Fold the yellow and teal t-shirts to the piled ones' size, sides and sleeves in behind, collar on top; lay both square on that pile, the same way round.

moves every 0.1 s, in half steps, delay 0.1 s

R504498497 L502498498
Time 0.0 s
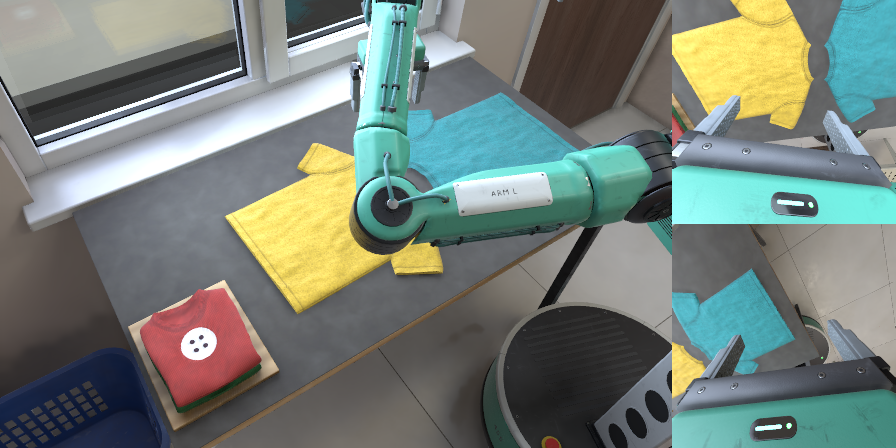C550 R648650547500600500598500522110e735608516 L530662461501600500597500522110e524645377

R511500492 L516498502
R522502481 L537498507
R533504473 L556496513
R540506467 L569494517
R545506462 L577496520
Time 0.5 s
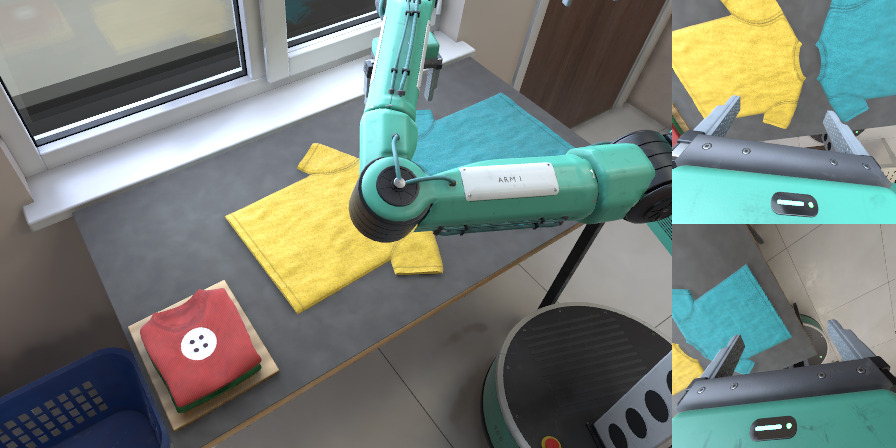C550 R652651544500600501598500522110e740608516 L539662463500600499597500522110e525636376

R547508460 L583498521
R549508457e554496495 L590498524502500500500
R553510455 L594496526
R556508452 L598496527
R558510450 L603496529
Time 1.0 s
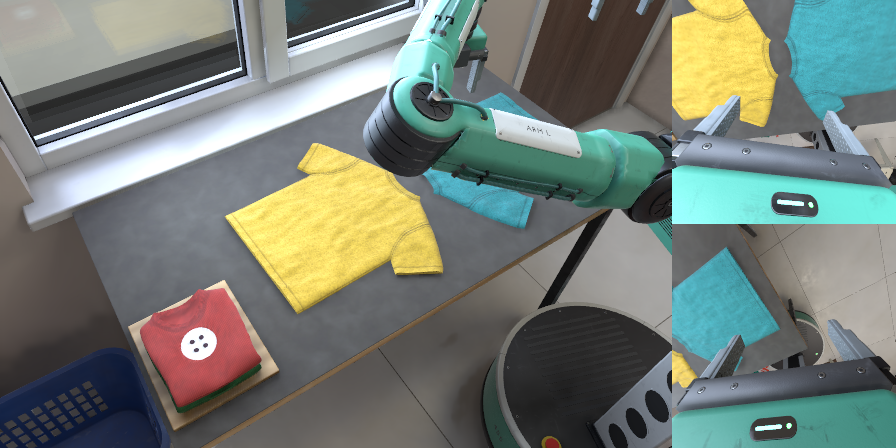C550 R665654533500600501598500522110e755607516 L561661470500600499597500523110e529608381

R558510450 L605498529
R558512450 L605498529
R556510450 L603498529
R556510452e556506485 L601496529
R555510455e554504483 L598496525
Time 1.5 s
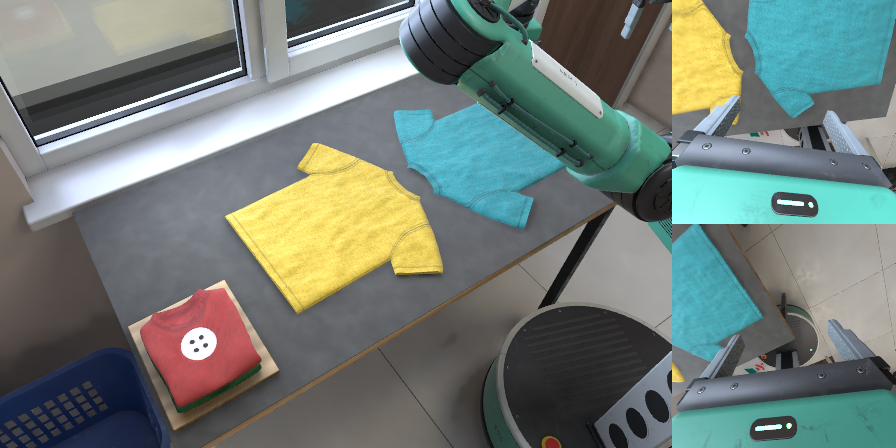C550 R680657520500600501598500522110e771609513 L588661479500600499597501523110e540586399

R553510455e550506481 L594496524e542464573
R547508458e546506482 L586498523e526492575
R541508462 L578498522e514510575
R536506467 L569498519e511516567
R532506470498498500500 L560498514e512516559
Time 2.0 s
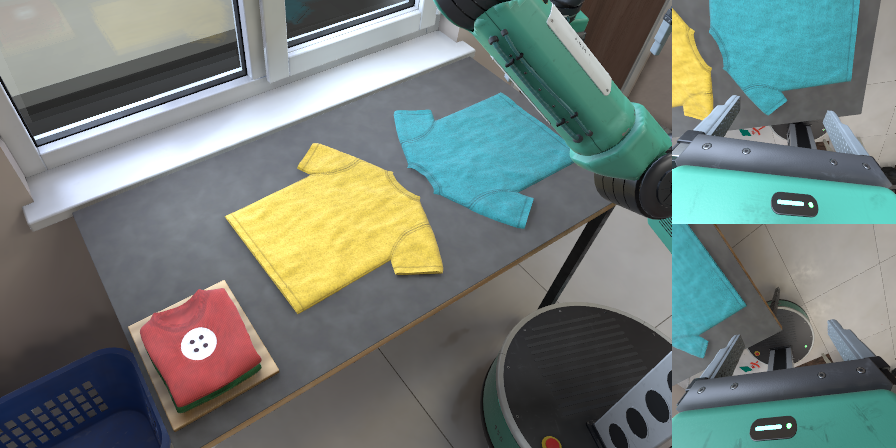C550 R693660509500600501598500522110e785610508 L610661486499600499597501523110e549579419

R523502479 L541498509e507512541
R511500491 L519498504
hold
hold
hold
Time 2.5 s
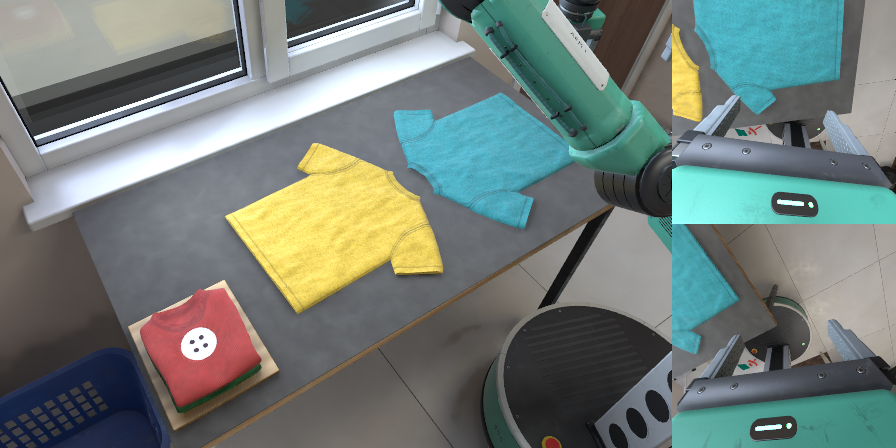C550 R697661506500600500597500523110e790611506 L617661488500600500597500523110e551581427

hold
L502496498
R501498496 L501496496
R501496496 L499496496
hold
hold
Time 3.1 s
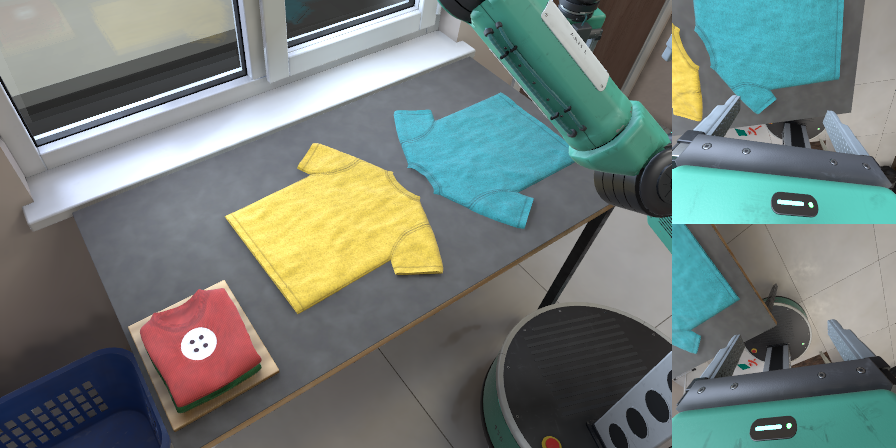C550 R697661506500600500597500523110e790611506 L617661487500600500597500523110e551581427

hold
B499502501
B498508503
B496517507
B494525510
B492533513
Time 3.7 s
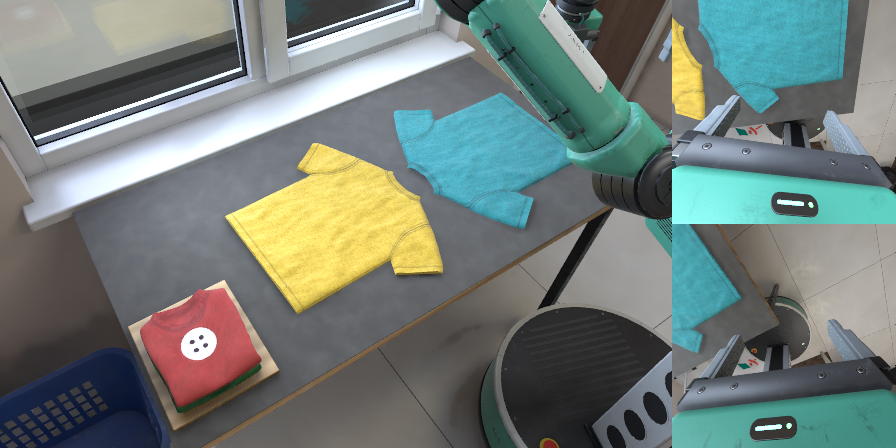C550 R694661505499600500597501524110e786611505 L614660485500600500597501524110e548581424

B490540516
B488547519
B487552522
B486557524
B484562526
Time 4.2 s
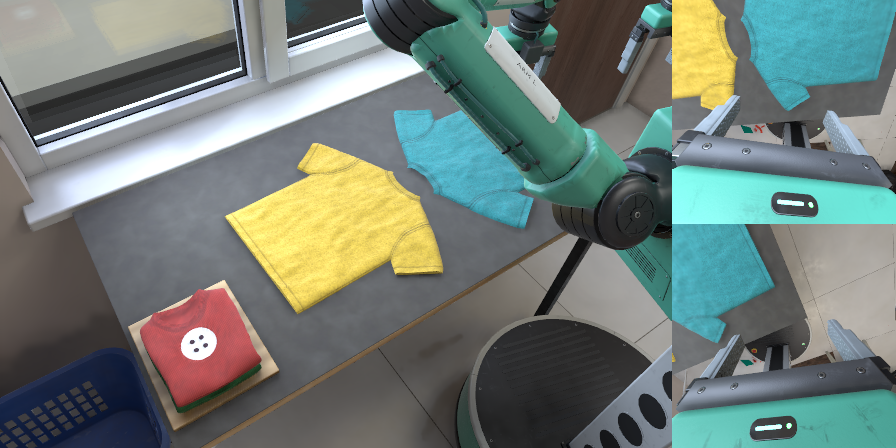C550 R666661494500600500595500530110e758611501 L587660469500600500595500530110e525581404

B483565527
B482568528
B482569529
B482569529
B483568529
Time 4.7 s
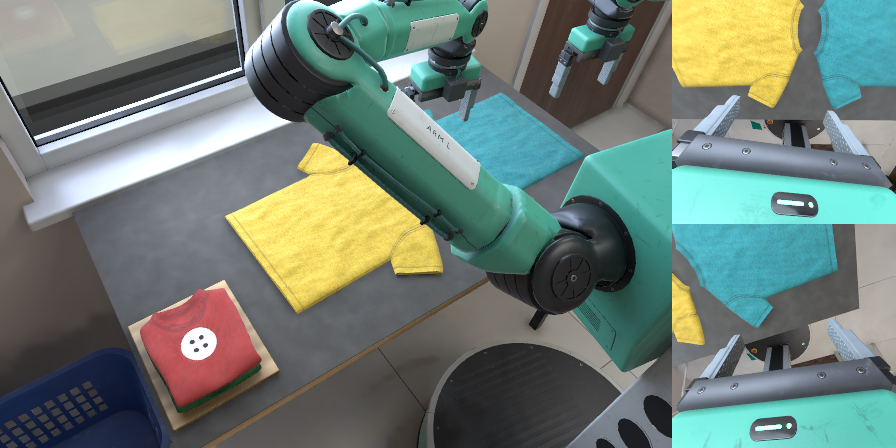C550 R623661473500600500592500539110e714611489 L547661441500600500592500540110e493581370

B483567528
B484564526
B484560525
B486556523
B487551521
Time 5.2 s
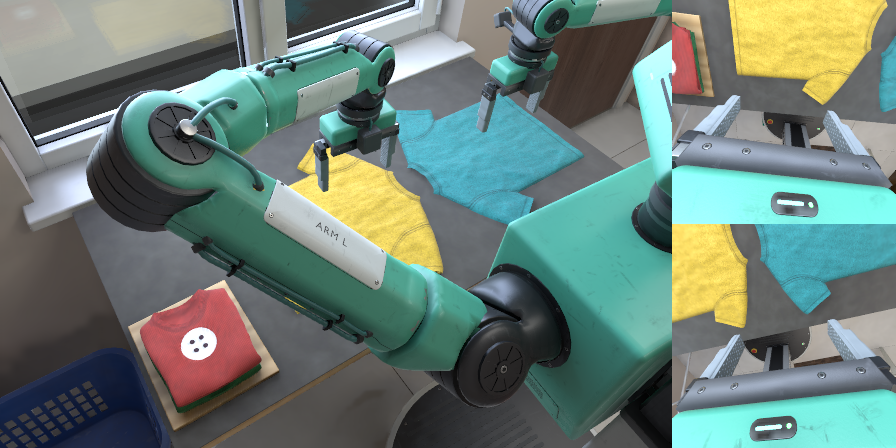C550 R583660449500600500587500549110e672611474 L511661409500600500587500549110e464581333

B489544518
B490537516
B493530512
B495522509
B497513506
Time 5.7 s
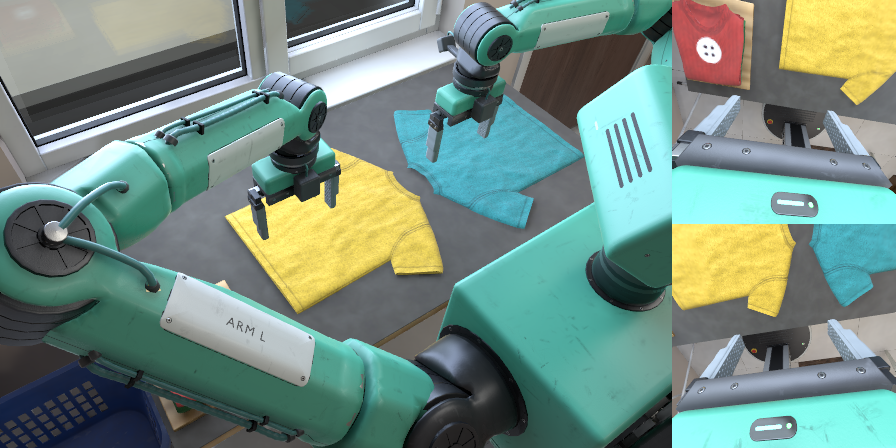C550 R559660431500600500584500554110e647611462 L489661386500600500584500554110e448581307

B498505503
hold
hold
hold
hold
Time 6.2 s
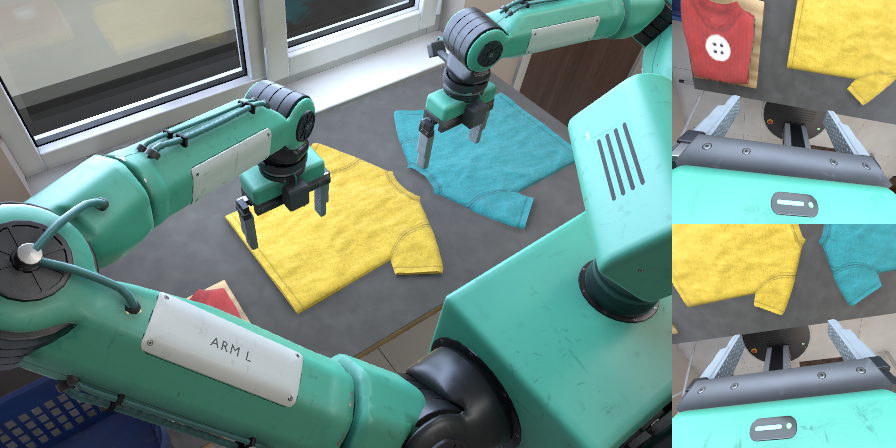C550 R556661428500600500583500555110e643611460 L487660383500600500583500555110e446581303

hold
L500498498
L496496497500498500500
L489496493502494502500
L483494490502492502500
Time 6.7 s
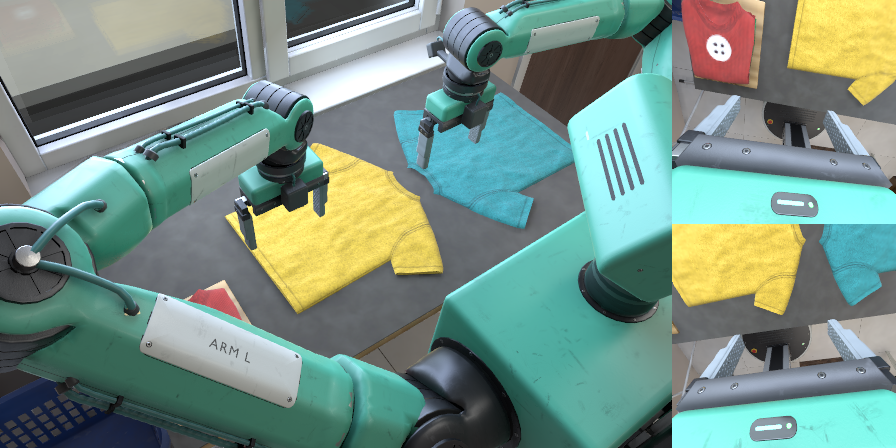C550 R556661428500600500583500555110e643611460 L486660382500600500583500556110e446581303

L476492487502490502500e501496478
L470490484502488502500e504494469
L467490480502486502500e501498462
L462490475504484501500e500502456
L456488471504482501500e499502450
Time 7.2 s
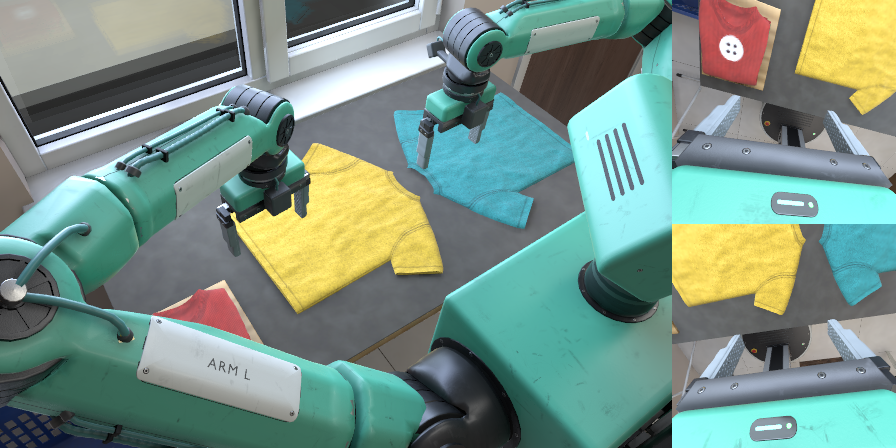C550 R556661428500600500583500555110e643611460 L479659379499600502577500564110e446580295

L453488468504478499500e501506445
L453490466504476499500e500508441
L453492462506476497500e502512437
L452494458508476497500e501518433
L456496455507476495500e501524431
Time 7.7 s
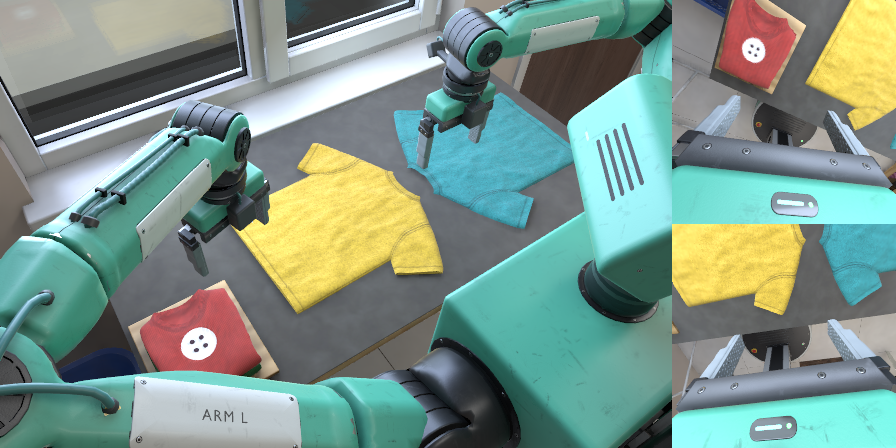C550 R556660428500600500583500555110e643611460 L467657370499600506563496578110e447583278

L458500453507474493500e501530433
L462504455507474491500e501536433
L466508454507474489500e500542436
L472514457507476489500e498548440
L479518460508478487500e498554442
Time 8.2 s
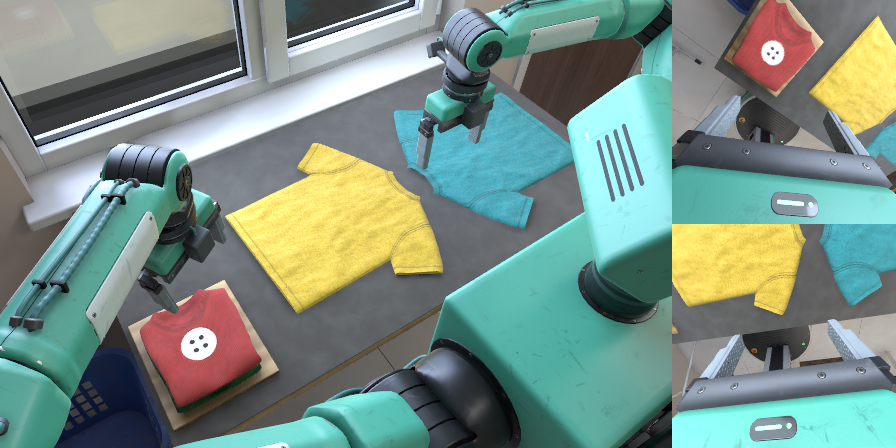C550 R556661428500600500583500555110e643611460 L456658358505599514542485590110e447593258

L485524466508480485500e497562446
L494528471508480481500e494568454
L501532478508484481500e491572463
L508534487508486481500e488576471
L513536494508490481500e485580482
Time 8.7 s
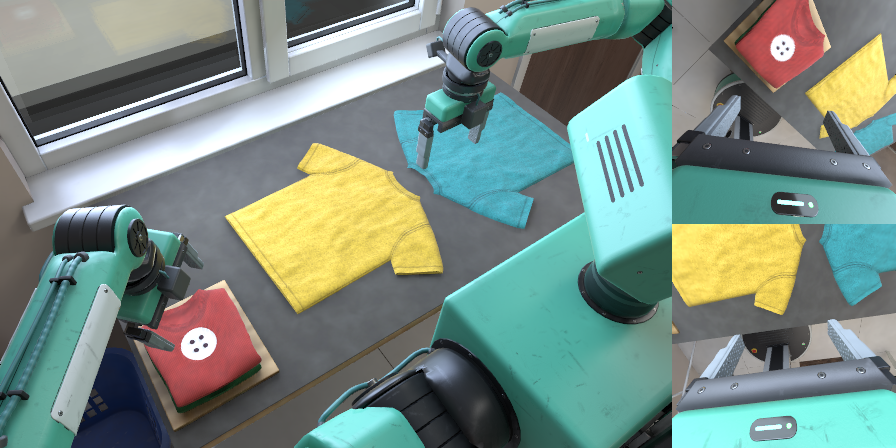C550 R556660428500600500583500555110e643611460 L453665350517596524521473594110e446611244

L514540502506496485500e481586492
L515542510505502489500e476590505
L518542518505506493500e474590520
L526540527505508495500e470588530
L533536534504512497500e471588542
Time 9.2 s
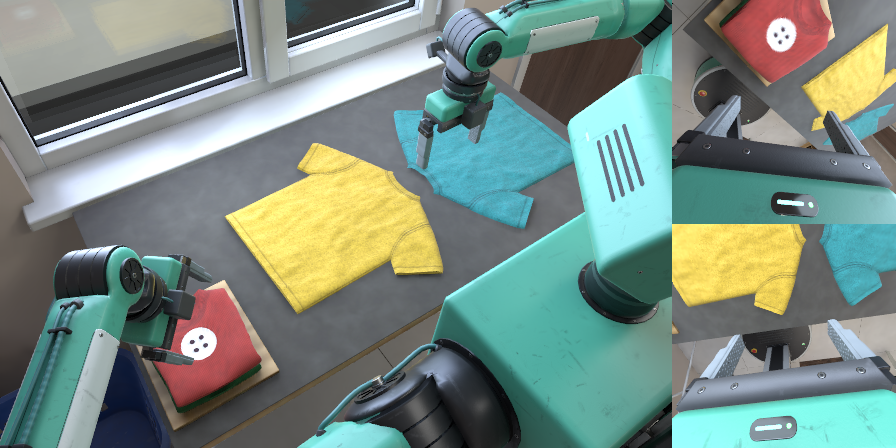C550 R556661428500600500583500555110e643611460 L456676352529591530515465592110e441633243

L539534539504514497500e469580555
L542530545502516500500e470568560
L547522548503518504500e471556570
L549518548503520506500e474544578
L551516548501520508500e474532582
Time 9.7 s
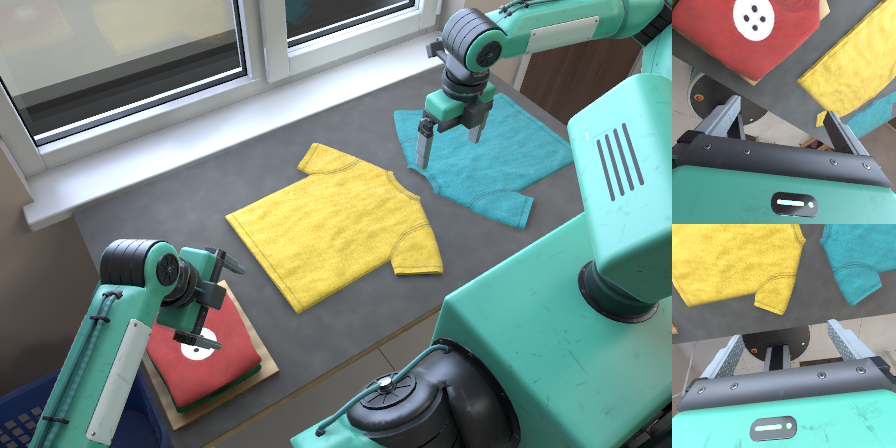C550 R556660428500600500583500555110e643611460 L466685364533590528528462588110e433652257

L550512546501520510500e477522586
L550508546502522512500e479510589
L548506542500522514500e482498591
L545504538500520516500e485488587
L543502533500520518500e488482580
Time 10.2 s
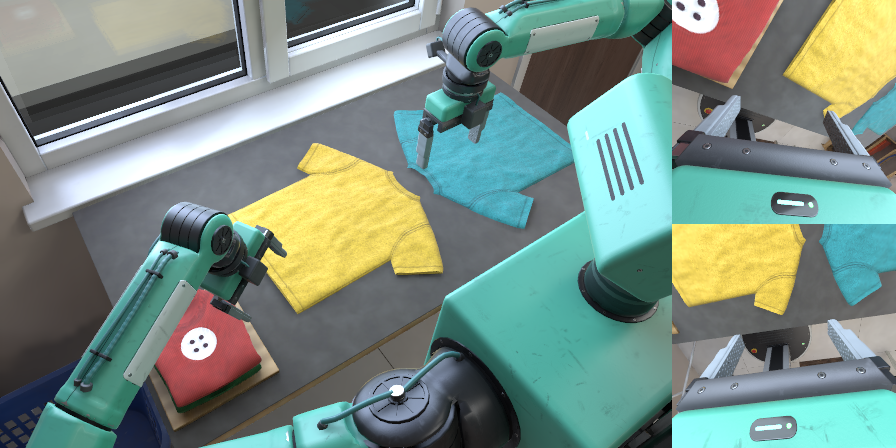C550 R556661428500600500583500555110e643611460 L478688376529593522548466580110e427656280

L538500529501520520500e492478578
L534500528501518520500e496474575
L529500524499516520500e497466571
L523498521499516520500e501464566
L519496520501514520500e504466558
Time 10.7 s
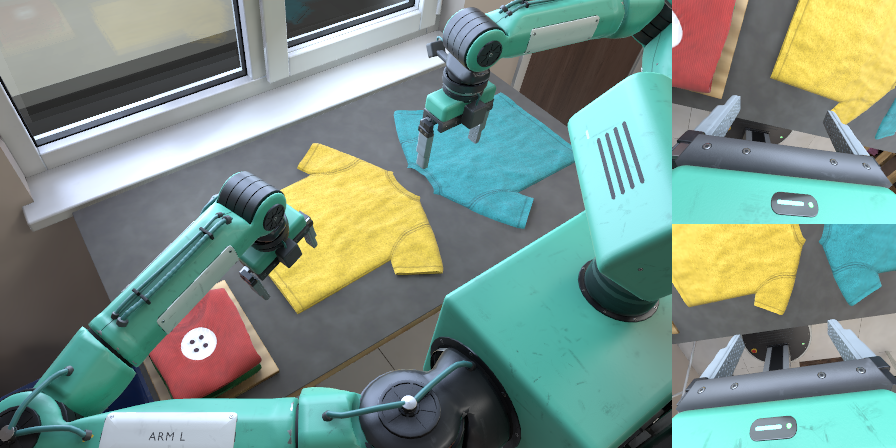C550 R556661428500600500583500555110e643611460 L488689385515597518567477571110e425649300

L516496516501512520500e505462554
L514496512501512520500e506462548
L509498511500510518500e507468541
L508496511500508516500e507466535
L505496507500506514500e508470531
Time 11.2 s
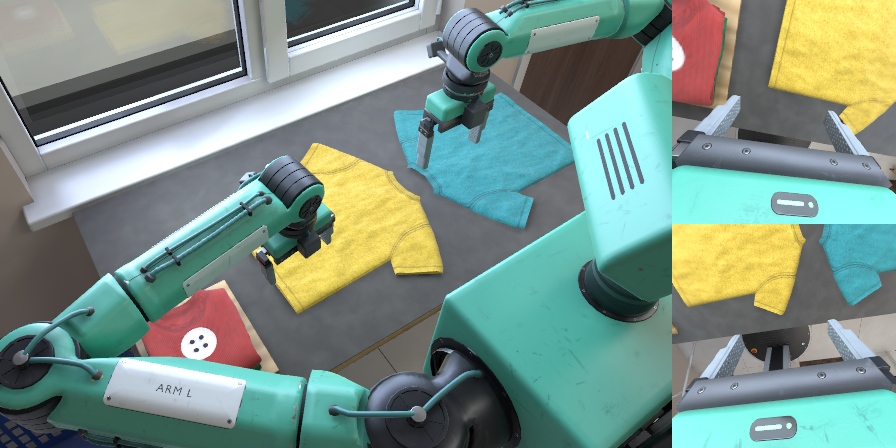C550 R556661428500600500583500555110e643611460 L491689389499599517578490562110e426639314

L505496505502506512500e507476523
L503494504501504510500
L502496502499504508500e504486516
hold
L500498500501502504500
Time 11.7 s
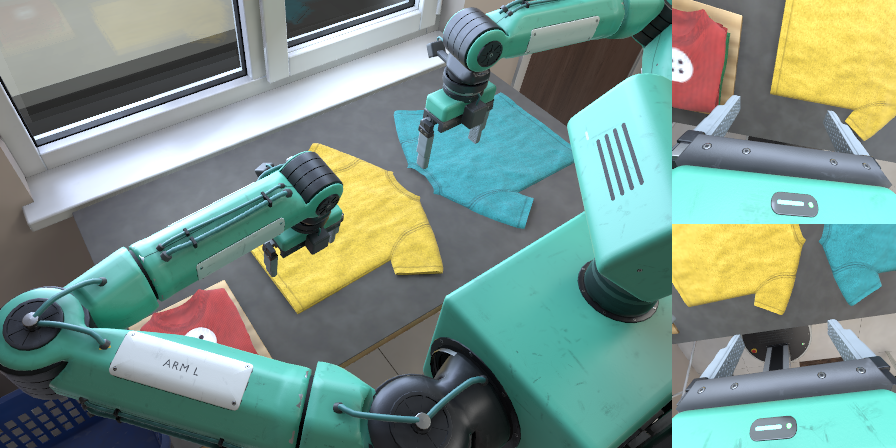C550 R556661428500600500583500555110e643611460 L492688391489598517581499558110e428633320

hold
L502498500
hold
hold
R499518492504504501460 L502508500502500500460
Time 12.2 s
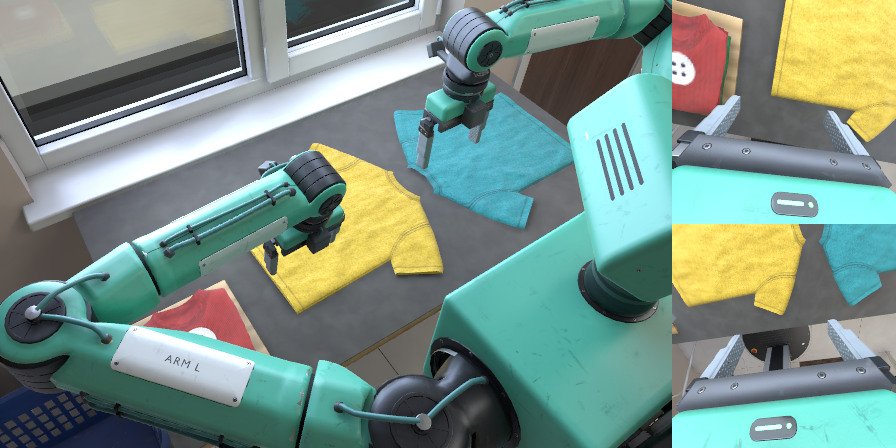C550 R556661428500600500583500555110e643611460 L492688391488598517582500557110e428632321

R494540487508510503460 L502518500502500502460
R491556481510514503460 L502526500502500502460
R491564479511516505472 L504528501504500503474
R491572475513518506500 L504532501506500503500e501514506
R490576473515518506500 L504536501506500503500e503514508
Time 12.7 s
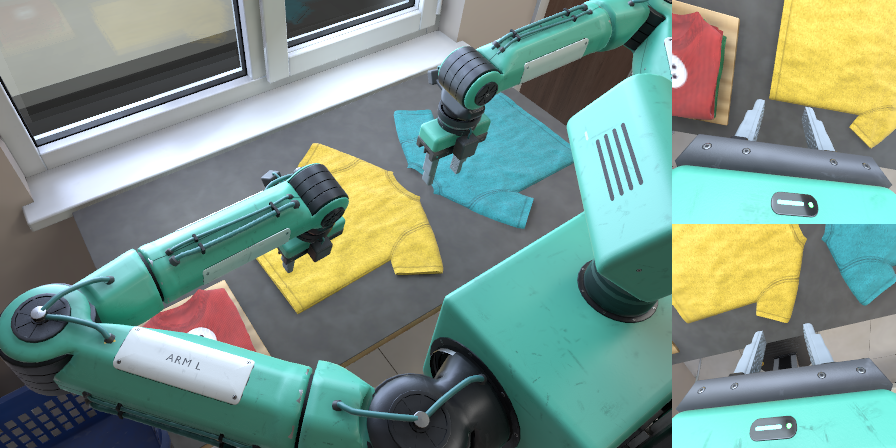C550 R554674424497600508589499545050e639613461 L492694392486597520582500558050e428635322

R488580473517520506500 L504536501504500503500
R488582473515520506500e438520506 L504536501504500503500
R488580473515520506500e430524505 L502536502506500503500
R490578473515520506500 L502536500506500503500
R490572473515518504500 L504534499504500503500
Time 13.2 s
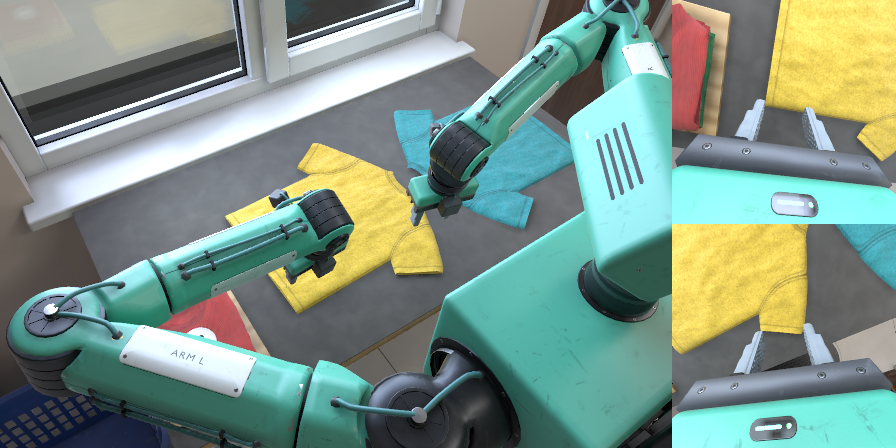C550 R550696418495597523596498528050e623619463 L493705393483595525582500558050e428640324

R491566477513516504500 L504530501504500503500
R493556481511514505500 L504524501504500503500
R496546484509512505500 L504520499
R499526490 L504512499502500502500
hold
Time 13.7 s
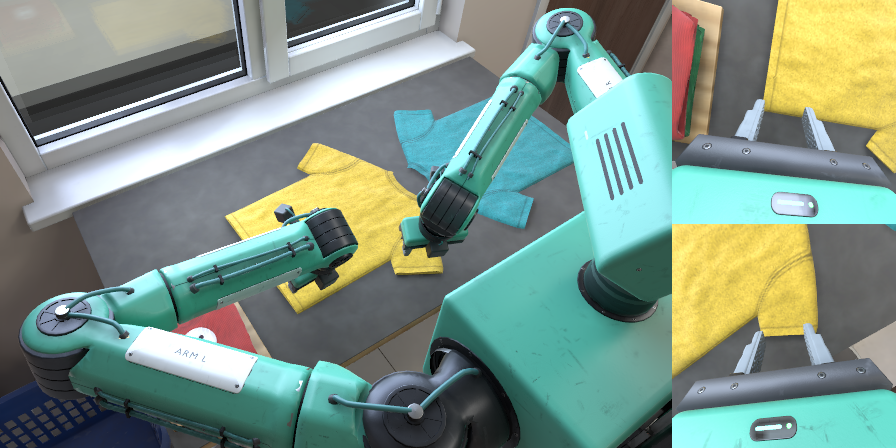C550 R548712412495594534599500515050e606629463 L493712393481594528582500558050e429645325

hold
hold
R502512502500502500500e496506497 L500512500
R503528504500504500500e494514499 L500528502
R504540503500506500500 L502540502
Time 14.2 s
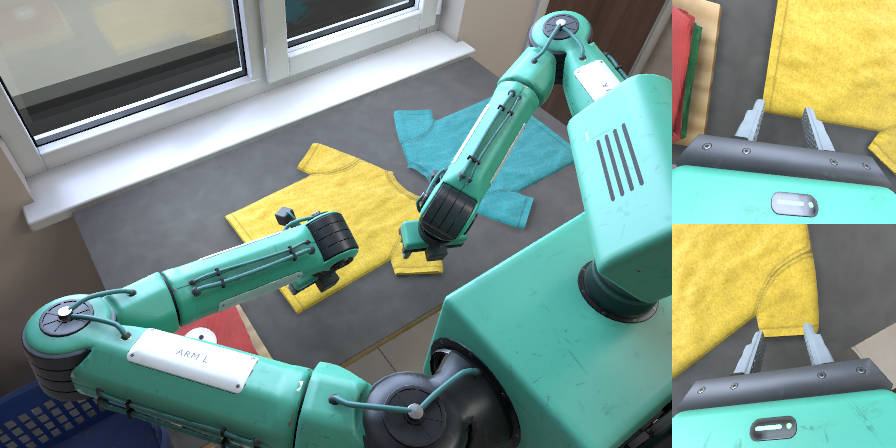C550 R549714413495594534599500514050e605630462 L493714393481594528582500558050e429646325

R504542501500506500500 L502542502
R506542501500504500500 L502542500e503518506
R504534501500504500500 L500534500e505512507
R504522501 L502522500e503510504
R502510500 L502512500e502510502
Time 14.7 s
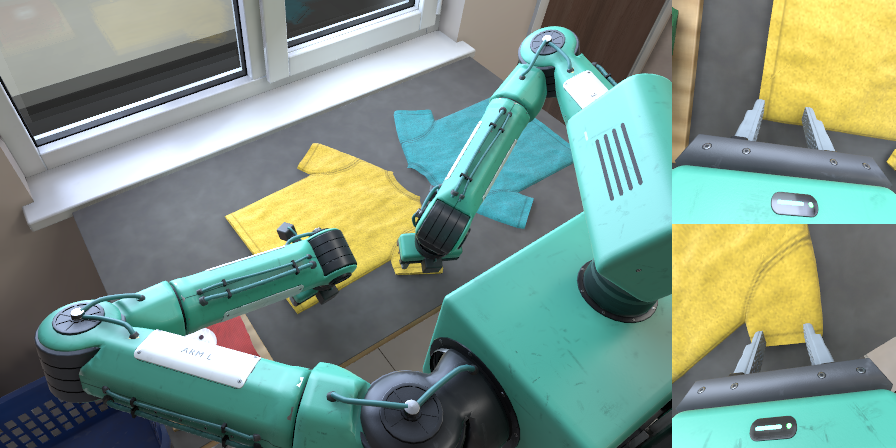C550 R549725414497594534600499509050e603638463 L493725394481594528582500558050e429652327

R502508498 L502508498
R502510498 L502508498
R500508500 L502508500
R500506500 L502506500
L502506500
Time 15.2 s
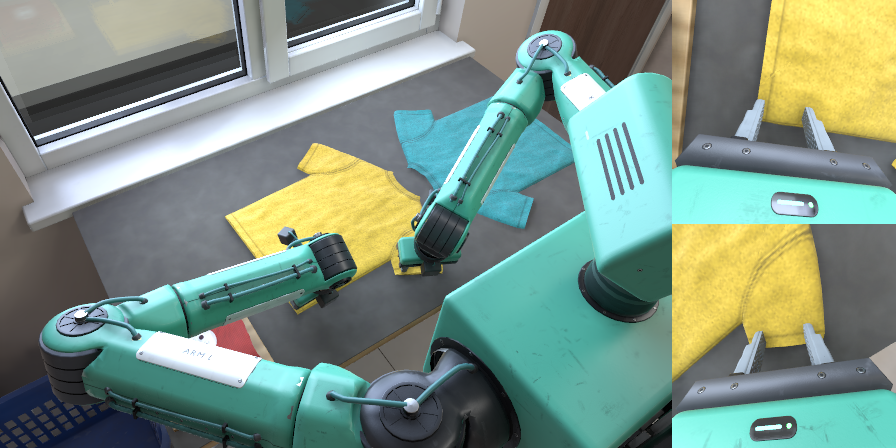C550 R549727414497594534600500509050e603640463 L494727394480594528582500558051e430653327

R502506500
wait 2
R500504500500500500490 L502504502500500500490
R500504500500500500490 L504504501500500500490
R500504500500500500490 L506504503500500498493
R500504500500500500490 L508504503500500498490
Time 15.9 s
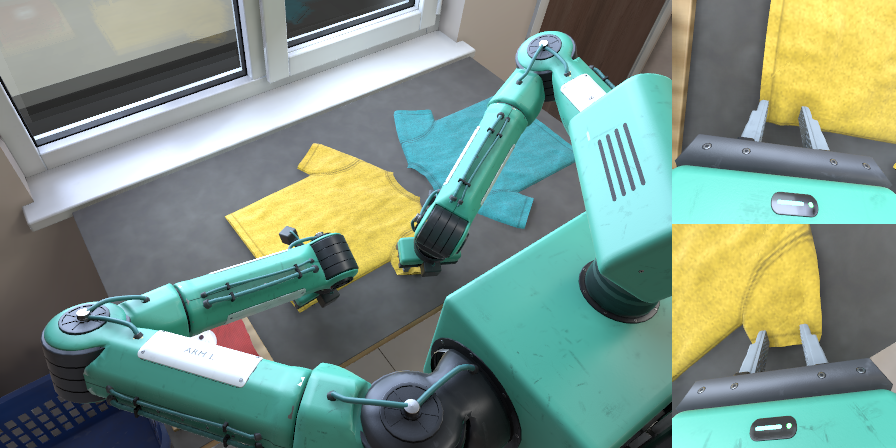C550 R549727414497594534600500509041e603640462 L494727394480594528582500558041e430654328

L508504503
R500504500498500500492 L508504503500500500493
L508504503
R500504500500500500494 L506504503500500498494
L508504503
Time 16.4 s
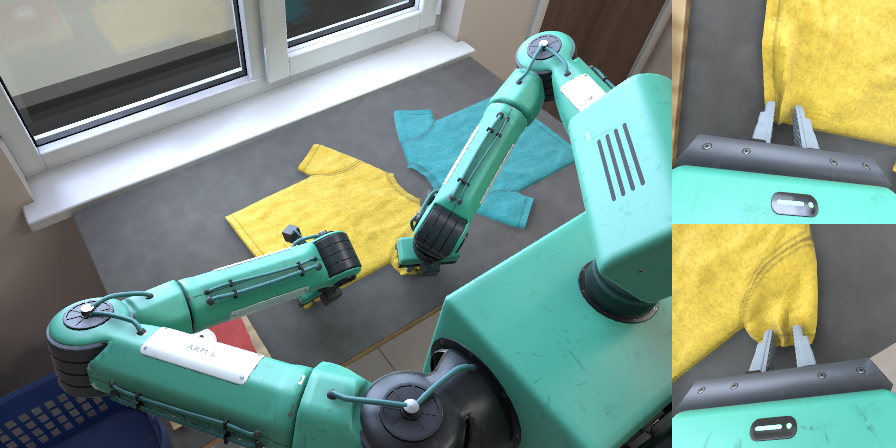C550 R549727414497594534600500509024e603640462 L495727395480594528582501558024e431654330

R500504500500500500493 L508504503500500500494
R500504500 L509504505
R500504500500500502494 L509504505500500498494
R500504500500500502494 L509504505500500498494
R500504500 L508504503
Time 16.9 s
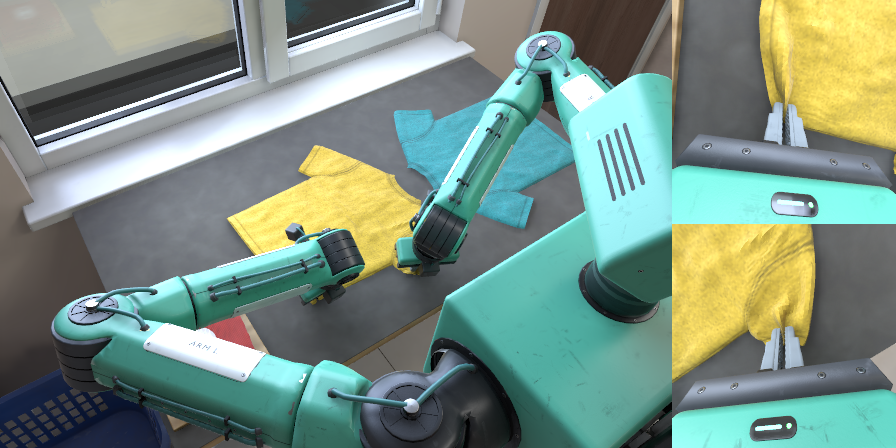C550 R548727414497594534600500509005e602640462 L497727396480594528582500558006e431654332

hold
L504504501
hold
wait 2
R498490500494498499500 L502496502496500497500
R498476502488494500500 L502486502491500491500
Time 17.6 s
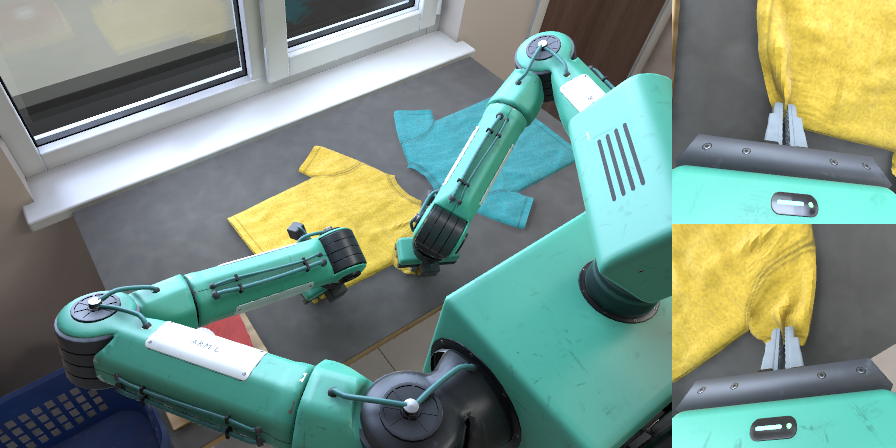C550 R548727413497594534600500510004e602640462 L497727397480594527582501558005e432655333

R499466504484490500500 L502482502487500490495
R497460504482490498500e541466507 L502480502484500488500
R493460511481490496500 L499482504482500488500
R490460517479488497500 L495482507482500486500
R486458520477486497500 L495482507480500486500
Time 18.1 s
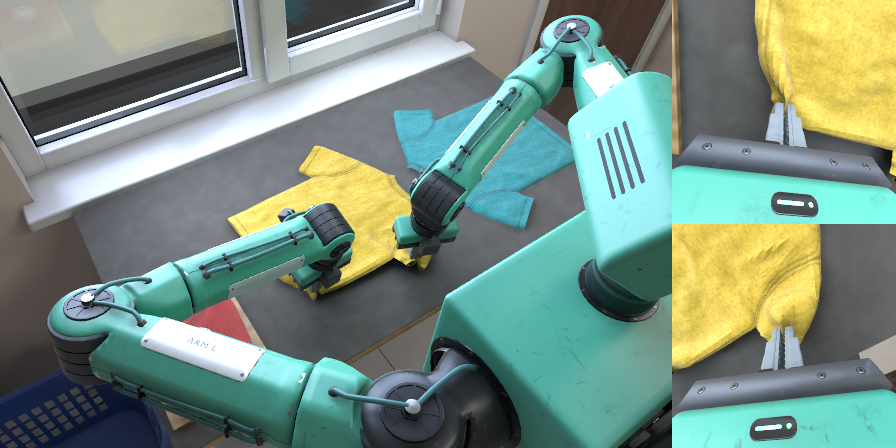C550 R547717416497598518598499518004e612633464 L497723398490599514582500558004e431651332

R483458526475486495500 L493480509480500484500
R478460531475486493500 L491482511478500485500
R475462538475486493500 L490484515476500485500e504488516
R471468542475484493500 L490486517476500483500
R470472546473484491500 L488484518476500483500
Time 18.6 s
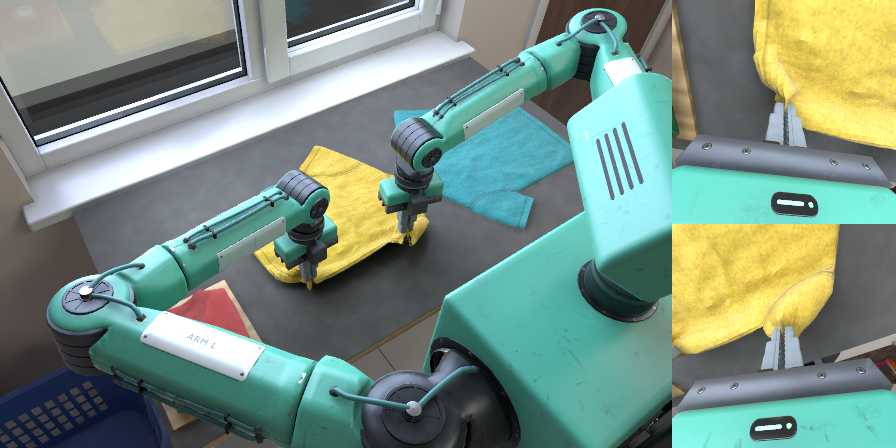C550 R541707424502600495595500531004e621630465 L494719401505600493582500558004e432649334

R466478551472484490500 L486488518476500483500
R465486553474482489500 L486490520476500483500
R464496551474482489500e451518496 L486494520476500483500
R464500551474484489500e447524495 L486496520476500483500
R466508551476484487500e438534492 L488500520476500483500
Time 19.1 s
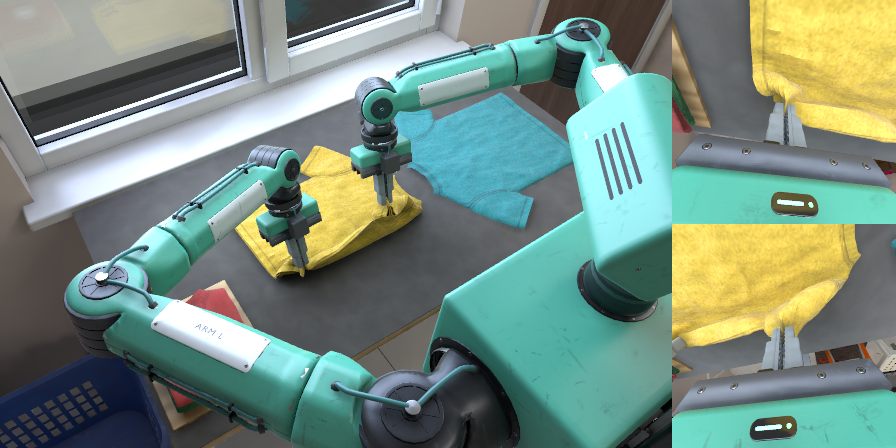C550 R531703438515595471589500546004e615635465 L490716407521593470582500558004e435650340

R468516549478484487500e428536487 L488504518476500483500
R469524542478484487500e421536484 L488506516476500485500
R473528538478484487500 L490508513478500485500
R478532535480484486500 L492508513478500485500
R483534526482486486500 L493510509480500486500
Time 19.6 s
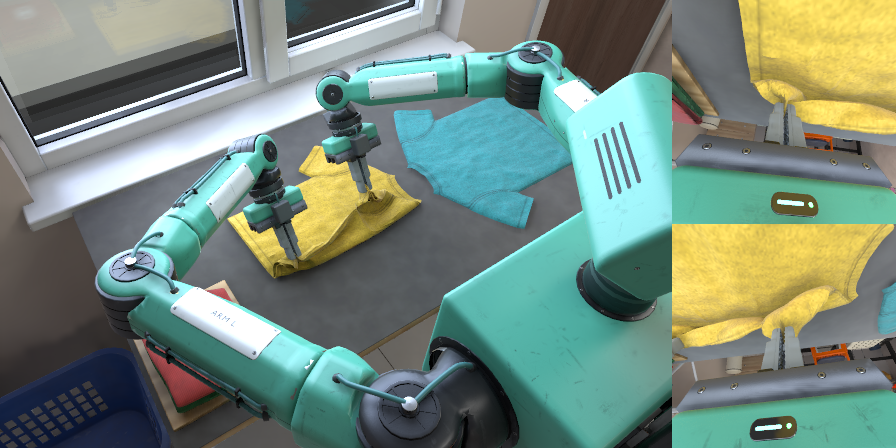C550 R522708450532583455581501558004e597644461 L487718412535580451582500558004e440655350

R492520513491492491500 L499506504489500491500
R499506504
L502496498500500500500
hold
hold
